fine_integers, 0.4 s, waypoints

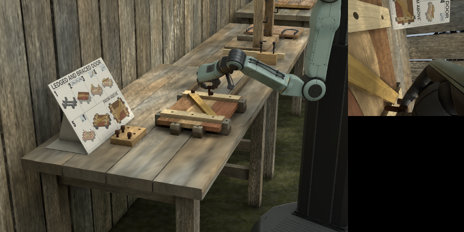R 248 -431 136, -62 -36 -69, 47 -88 4, 4, tips 20 40 148, 21 72 150, 9 54 76, -14 52 68. Base. Camera 2073 911 870, -71 -60 -36, -64 77 -1
24791,-43138,13625,26280,6303,-11020,404,1973,3993,14830,2149,7188,14986,855,5427,7564,-1350,5204,6773,0,0,0

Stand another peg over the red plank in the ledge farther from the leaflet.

16179,-40222,13392,27605,2994,-11879,0,2061,5097,14467,2326,6008,14595,854,5437,7568,-1349,5212,6775,-4,0,-5
